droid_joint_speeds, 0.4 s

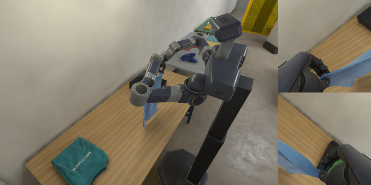R joints 44 100 -80 114 77 -86 72, 438 -123 1300, -17 0 -98, 98 0 -17, 1, tips 14 40 123, 24 55 125, 6 56 125, -10 43 56, -22 42 51. L joints 42 101 -76 112 80 -89 71, 437 119 1319, -18 0 -98, -98 0 18, 0, tips 15 -42 123, 23 -57 125, 6 -55 124, -10 -43 56, -22 -42 51. Torso joints 835. Base. Camera -24 888 1987, 43 -63 -64, -83 -56 0

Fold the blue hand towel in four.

[-0.01, -0.05, -0.07, -0.01, -0.08, 0.04, 0.00, 1.00, 0.000, 0.000, 0.000, 0.000, 0.000, 0.000, 0.000, 0.000, 0.000, 0.000, 0.000, 0.000, 0.000, 0.000, 0.000, -0.01, -0.05, -0.07, -0.01, -0.08, 0.04, -0.01, 1.00, 0.000, 0.000, 0.000, 0.000, 0.000, 0.000, 0.000, 0.000, 0.000, 0.000, 0.000, 0.000, 0.000, 0.000, 0.000, 0.000, 0.000, 0.000, 0.000]
